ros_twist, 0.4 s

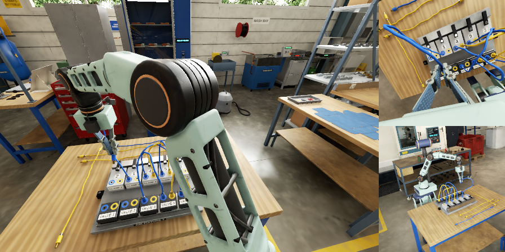R 477 327 283, 8 -1 -100, -12 -99 0, 9. Base. Head -12 33. Camera 7 117 670, 82 -17 -55, -20 -98 0

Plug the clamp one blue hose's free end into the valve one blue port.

twist: {linear: {x: -0.127, y: 0.131, z: -0.066}, angular: {x: -0.19, y: -0.54, z: -1.02}}
gripper: {position: 0.000}
cmd_vel: {linear: {x: 0.000, y: 0.000}, angular: {z: 0.000}}
head: {pan: 0.00, tilt: 0.00}
